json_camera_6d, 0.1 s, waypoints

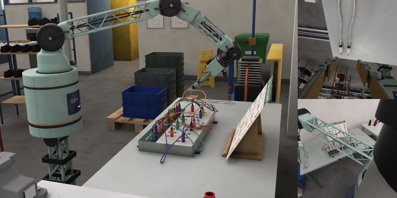R 281 -71 2273, -63 63 45, -37 27 -89, 66. Base. Camera 633, -4 -96 -26
{"arm": {"position": [0.281, -0.071, 2.273], "rotation": [0.677, 0.733, -0.065, -0.373, 0.265, -0.889], "gripper": 0.066}, "base": [0.000, 0.000, 0.000]}

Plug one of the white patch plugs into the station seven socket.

{"arm": {"position": [0.282, -0.047, 2.280], "rotation": [0.654, 0.755, -0.045, -0.364, 0.262, -0.894], "gripper": 0.066}, "base": [0.000, 0.000, 0.000]}
